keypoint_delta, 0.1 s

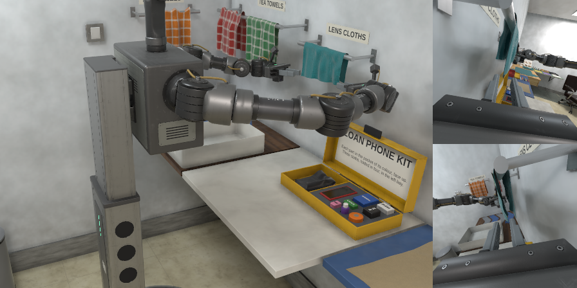R 457 465 1627, -38 5 92, 92 0 39, 22. L 324 488 1881, 63 -9 -77, -78 0 -63, 25. Base. Camera 1648, 0 39 92, 100 -1 0

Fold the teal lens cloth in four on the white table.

R499500507 L505499494 B500500500
